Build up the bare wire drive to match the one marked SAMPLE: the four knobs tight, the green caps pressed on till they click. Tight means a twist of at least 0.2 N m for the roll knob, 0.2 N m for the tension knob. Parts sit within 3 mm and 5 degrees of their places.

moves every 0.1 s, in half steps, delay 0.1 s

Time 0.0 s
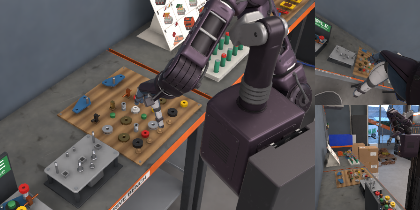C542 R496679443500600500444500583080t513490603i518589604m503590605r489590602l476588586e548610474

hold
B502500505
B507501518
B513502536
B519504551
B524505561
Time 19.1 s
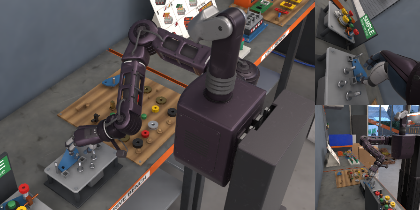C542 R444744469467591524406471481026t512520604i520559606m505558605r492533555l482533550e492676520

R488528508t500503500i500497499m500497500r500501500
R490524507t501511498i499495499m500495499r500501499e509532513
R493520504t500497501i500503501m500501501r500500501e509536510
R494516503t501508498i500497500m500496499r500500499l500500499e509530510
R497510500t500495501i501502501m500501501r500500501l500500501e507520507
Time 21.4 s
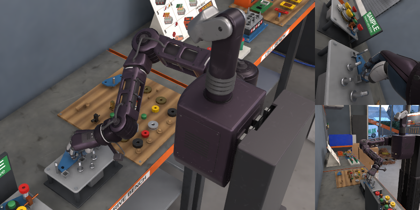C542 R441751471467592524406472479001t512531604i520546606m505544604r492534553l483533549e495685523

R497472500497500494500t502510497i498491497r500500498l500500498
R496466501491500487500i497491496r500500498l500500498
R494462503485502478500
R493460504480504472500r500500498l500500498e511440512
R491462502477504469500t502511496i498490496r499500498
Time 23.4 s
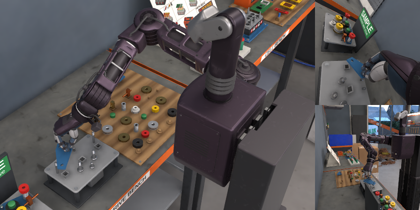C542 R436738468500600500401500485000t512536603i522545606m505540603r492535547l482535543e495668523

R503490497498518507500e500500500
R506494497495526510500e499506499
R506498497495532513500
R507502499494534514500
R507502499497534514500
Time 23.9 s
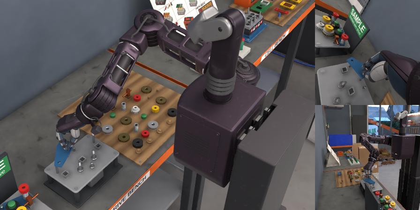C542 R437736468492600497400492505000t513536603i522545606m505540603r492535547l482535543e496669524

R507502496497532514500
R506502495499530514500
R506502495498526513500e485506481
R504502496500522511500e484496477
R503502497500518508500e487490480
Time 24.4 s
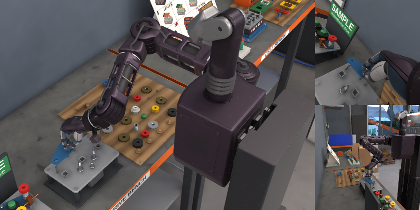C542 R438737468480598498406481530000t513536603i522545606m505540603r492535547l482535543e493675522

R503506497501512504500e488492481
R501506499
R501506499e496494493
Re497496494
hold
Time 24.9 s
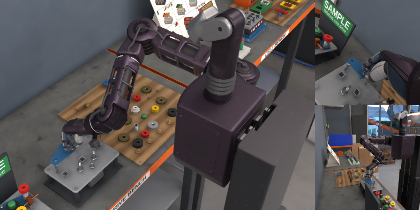C542 R438738468477597500409479536000t513536603i522545606m505540603r492535547l482535543e491673518

hold
hold
hold
hold
R501500499499498501500
R504500499
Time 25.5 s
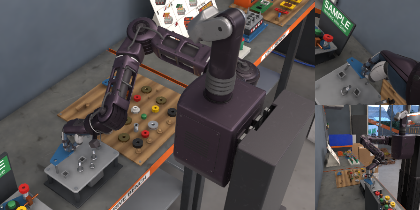C542 R438738468477597500409479536000t513536603i522545606m505540603r492535547l482535543e491673518

R504502499500498503500
hold
R499502499
hold
R499502499
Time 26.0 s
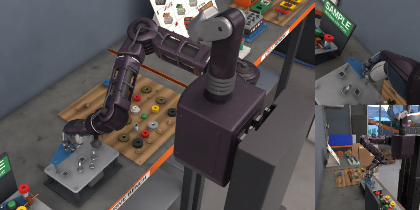C542 R438739468476597499409478535000t513536603i522545606m505540603r492535547l482535543e491673519

R499502499
R499502499
R499502499
hold
R500502497
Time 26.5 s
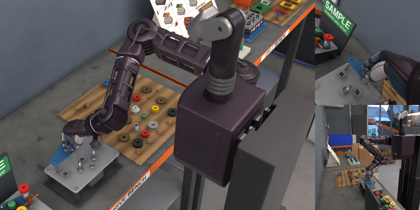C542 R438739468476597499409478535000t513536603i522545606m505540603r492535547l482535543e491674519

R501502499
R501502499
hold
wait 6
R500508497
R501516499
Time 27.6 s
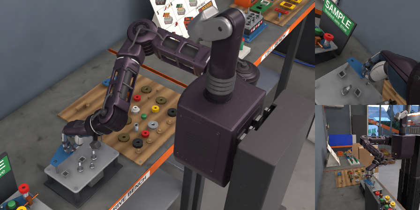C542 R438740468476597499409478535000t513536603i522545606m505540603r492535547l482535543e491674519

R501522499
R501522499
R502524496e496512496
R502522496
R500518497
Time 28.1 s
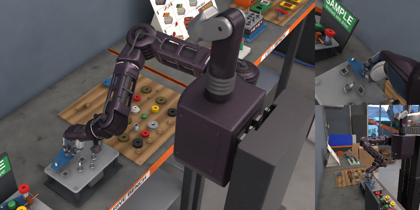C542 R438745468476597499409478535000t513536603i522545606m505540603r492535547l482535543e491678518

R501512499
R501508499
R501506499
hold
hold
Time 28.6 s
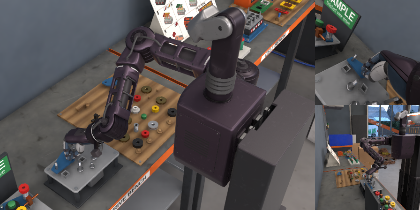C542 R438748468476597499409478535000t513536603i522545606m505540603r492535547l482535543e490680517

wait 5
R501502499
R501506499
R500510497
R500512497
R500512497
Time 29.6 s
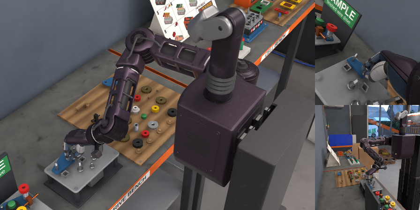C542 R438750468476597499409478535000t513536603i522545606m505540603r492535547l482535543e490681517

R501512499
hold
R501498499
hold
hold
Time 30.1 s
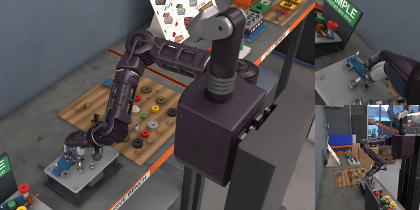C542 R438751468476597499409478535000t513536602i522545606m505540603r492535547l482535543e490683517

hold
hold
hold
Rt502513495r499501500
Rt501509497i496493497m500500499r499500501l500500501
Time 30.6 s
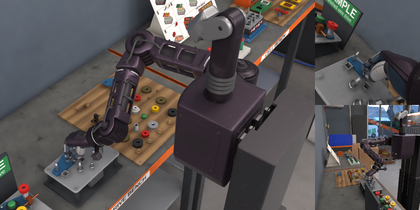C542 R438751468476597499409478535000t513536602i522545606m505540603r492535547l482535543e490683517

R500496497t501497500i498502499m500509501r500498502
Rt500485502i498512500m500517503r500499504l500499504
R500496500t500482502i499512499m500515502r500499507l501498506
R500494500i500512499m501518503
R500478500i499507499
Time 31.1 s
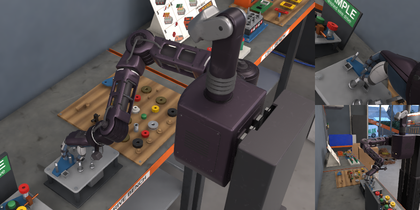C542 R438751468476597499409477535021t513522604i521557605m505555605r491534553l482533548e490683517

R501460504t500498500i499502500m501504500l500500501
R506444527500502500500m500499500
R512438554500504497500e534442542
R515460584500508494500e549448559
R519486603500510494500e558470563
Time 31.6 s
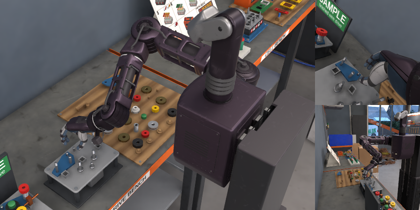C542 R439740475477597500410478537029t513518604i520560605m505561605r491534555l482533550e494675523

R520504613500512494500e564486563
R520508613499512493500
R518506611500512492500
R518506611500512492500e565490546
R521508611500512494500e564488539
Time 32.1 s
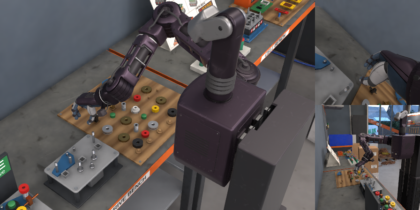C542 R444740503482598501412484546029t513518604i520560605m505560605r491534555l482533550e510670537

R520508613500512494500
R518508611499512493500
R518506611499512493500e560512529
R520506613499512493500e556512525
R521508611500514494500e547508519
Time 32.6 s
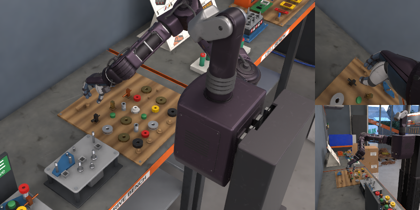C542 R449742531488599501417489554029t513518604i520560605m505560605r491534555l482533550e525669546

R520508613500514494500e546518517
R518506611499512493500
R518506611499512493500
R520506613499512493500e522514507
R520508610499512493500e515518505
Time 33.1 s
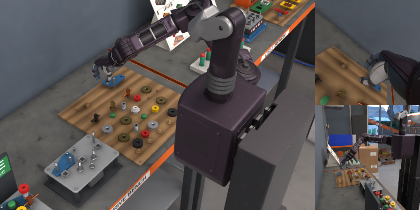C542 R454745560494600501423495563029t513518604i520560605m505560605r491534555l482533550e535672550

R521514608499512493500e500522503
R516530594500512494500e489520497
R513550573500512494500
R507558543
R504556519501504499500
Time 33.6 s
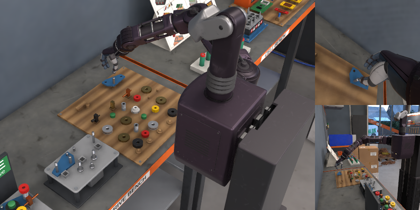C542 R458752583500600499429500570029t513519604i520560605m505560605r491534555l482533550e534678550

R501542501
R500526497
R500512497
hold
hold
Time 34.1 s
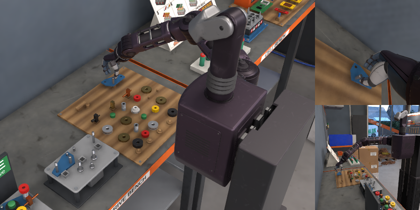C542 R459760584500600500430500571029t512518604i520560605m505560605r491534555l482533550e531684549

hold
hold
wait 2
R500498497
R500496497
hold
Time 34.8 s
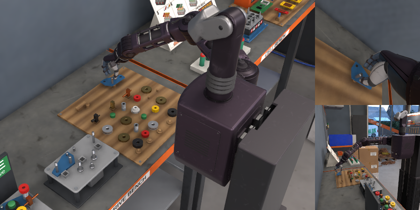C542 R458760584500600500430500571029t513518604i520560605m505560605r491534555l482533550e531684549

hold
hold
R500504497500504500500t500494500i500506500m500506500
R500510497500508500500t500485500i500515500m500515500
R499516499500514500500
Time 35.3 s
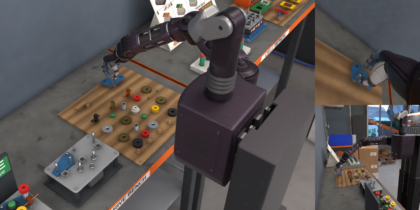C542 R458761584500600500431500572035t513516605i520564605m505564605r491534555l482533550e531684549

R499518499500518500500
R497520497500514500500
R500522497501510499500
R500520497
R500514497
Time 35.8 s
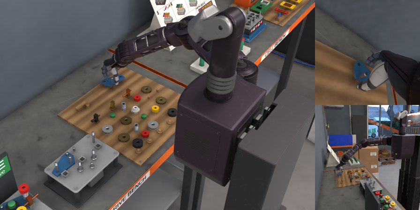C542 R458766585500600500439500579059t513504604i520575605m505575605r491534555l482533550e528688547

R500508497
hold
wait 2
Rt500505500i500495500m500495500
hold
Rt500505500i500495500m500495500
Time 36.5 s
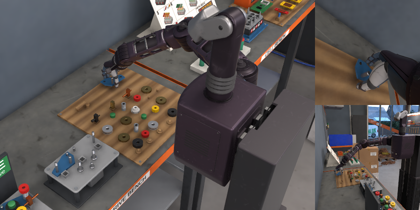C542 R458768584500600500439500579057t513504604i520574605m505574605r491534555l482533550e527689547

Rt500505500i500495500m500495500
Ri500495500m500495500
Rt500499500i500495500m500495500
Rt500499500i500499500m500495500
Ri500501500m500495500
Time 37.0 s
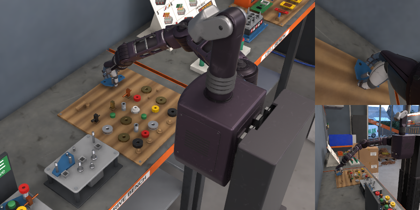C542 R458768584500600500439500579045t513509605i520567605m505566605r491534555l482533550e527689547

Ri500501500m500495500
Rt500504500i500498500m500499500
Rt501511500i499495500m500497499r500500499l500500499
Rt501517498i499492499m500495498r500500497l501500498
R501486499m500493498
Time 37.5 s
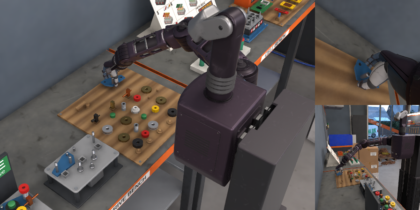C542 R458768584500600500439500579043t513509605i520566605m505563606r491534555l482533550e527689547

R501468499t500516498i500491499m500491498l501500498
R498442489r500500498l501500498e514458509
R497416470r500500498e522440512
R492414442500498500500t501516498r500500498l500500498e522440512
R489434412500496500500e517456506
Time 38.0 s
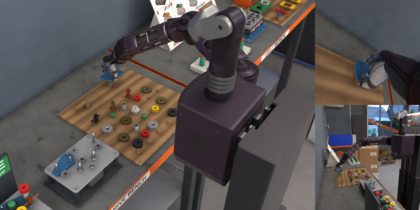C542 R458758583500600500439500579041t512510605i520565605m506562606r492534551l483533547e530682548

R484458392500494500500m499492497r500500498l500500498e503466500
R483470382e492478497
R484474379499496499500e479480492
R484476379499496499500r500501499l500501499e474480489
R484478379500494500500e465484486
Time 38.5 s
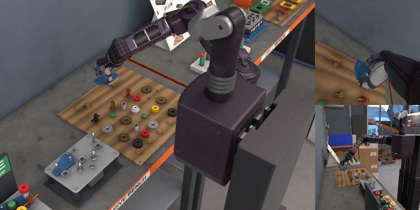C542 R454747558500600500437500577041t512510605i520565606m505562605r492534549l482533544e531674549

R484476379500494500500e458484481
R484476376e451484477
R484476379499496499500t502516498r500501499l500501499e449488474
R484478379499494499500e439476464
R485480381e430462451
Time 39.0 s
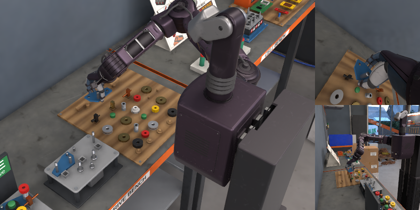C542 R450741529500600500434500575041t512510605i520565606m505562605r492535548l482534543e520670544

R484482379500496500500e422446433
R484488379500496500500e420448422
R485492381500494500500e427462421
R486496388e436484428
R488504402e447498437
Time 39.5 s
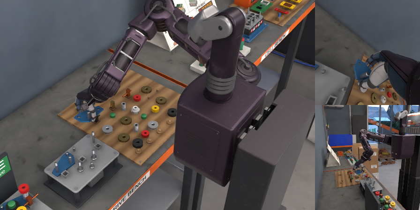C542 R446738501500600500431499572041t513510605i520565606m505562605r492535547l482535543e501660528

R490512422499498499500e456498440
R494518446e468496451
R497520473e481502471
R500514489
Rt500516498r500501499
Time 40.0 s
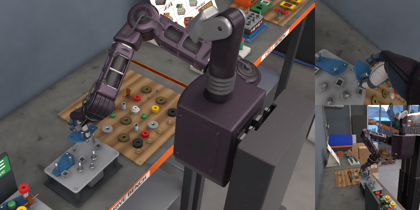C542 R444741484501600500430500571041t513510605i520565606m505562605r492535547l482535543e491659514

hold
hold
hold
hold
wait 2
R499504501500504500500
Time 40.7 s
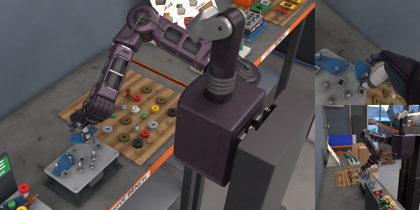C542 R444742484500600500430500571041t512510605i520565606m505562605r492536547l482535543e491660514

R497510503500506500500
R499512501
R500510500
R501506499
R500506497
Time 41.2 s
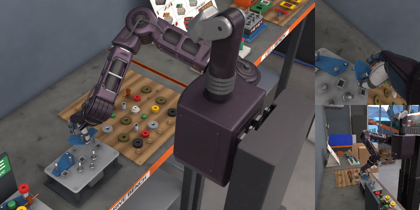C542 R443744484501600500431501573041t512510605i520565606m505562605r492536547l482535543e490662514

hold
hold
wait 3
R501502499
R501506499
R501510499
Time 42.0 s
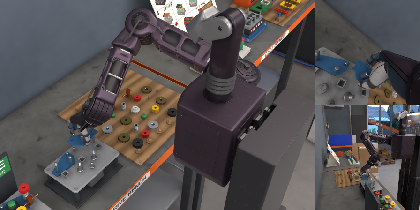C542 R443745484500600500431501573041t512510605i520565606m505562605r492536547l482535543e490663514

R501512499
R501512499
R501512499
R500512497
R500512497
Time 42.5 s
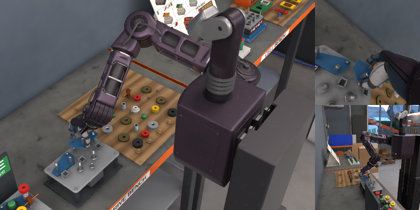C542 R443748484500600500432501573041t512510605i520565606m505562605r492536547l482535543e489665514

R500512497
R501512499e500518506
R501512499i498491499m501493499
R501510499
R501510499
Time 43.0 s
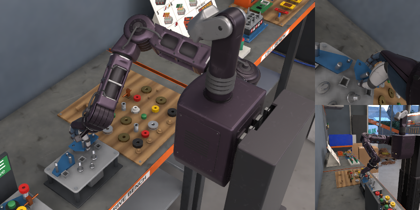C542 R443751484501600500431501573041t512510605i520565606m505562605r492536547l482535543e489668515

R500512497
R500512497
R500512497
R501510499e501516504
R501506499e501516504
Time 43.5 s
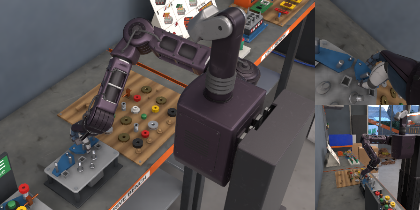C542 R443754484501600500432501573041t512510605i519564606m506562606r492536547l482535543e489671514

R501498499e500500500
Re497492494
hold
hold
hold
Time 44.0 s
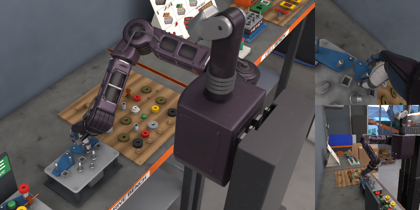C542 R443754485500600500432500573041t512510605i519564606m506562606r492536547l482535543e489671514

hold
Rt501512499i500494499m499494498
R500498497t500504500i500498500m500498500
R500496497t500499500i500501500m500501500
Rt500497500i500503500m501503500
R501496499t500495500i500505500m500505500
R501494499t500494499i500508499m500511499r500499503l500499503
R501482499t500499500i500506500m499508500
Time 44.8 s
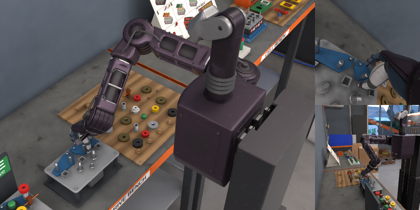C542 R443754484500600500431501573047t512506605i520568606m506565606r492536547l482535543e489671514

R501470499i500503500m499504499r500498506l500499505
R501452499r500499503l500499503
R501442499i500499500l500500501
R500442497r500500502l501500501e509446495
R500452497e506442486
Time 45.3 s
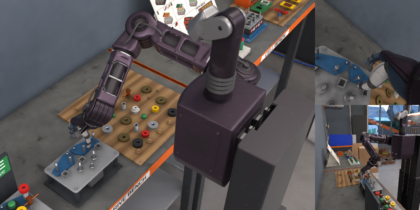C542 R443745484500600500431501573055t512505605i520573606m505573605r492534552l481533547e490665516

R500466497e505456487
R502478496r500500502l500500501e504478496
Rl500500502e503492500
hold
hold
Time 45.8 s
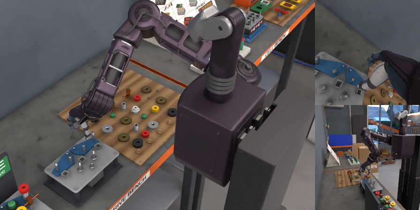C542 R443738484500600500431501573055t512505605i520573606m505573605r492534555l482533549e492656514

hold
Ri500501500m500499500
Rt501497500i499505500m499491498
Rt500491500i496511500m499472483
Rt501486499i495514499m500467468
Rt500488498i494510498m501477466
Rm501491478
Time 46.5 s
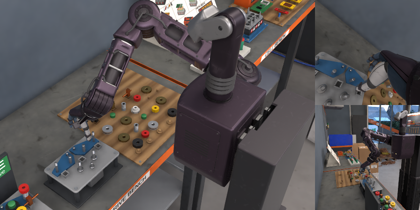C542 R443738484501600500431501573055t512497605i516584606m504545588r492534555l482533550e492656514

Rt500497499
Ri500501500m500499495
Rm500500496
Rt500502501i500499501
R507500507500498500500t500517501i500488501
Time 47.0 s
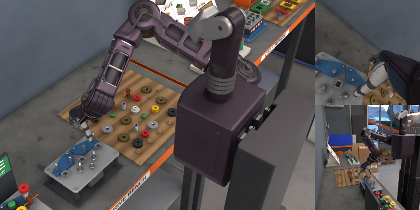C542 R443738484501600500431501573060t513489603i513588604m505536564r492534555l482533550e492656514

R516502523500494500500i500489501
R527504538500484500500i500487500
R532506547500474500500t500502500i500495500
R533508548500464500500t501516499i501480499m500500498r500500498l500500498e554508570
R531508545501460501500t500503500i500497500m500501500r500499500l500499500e559514570
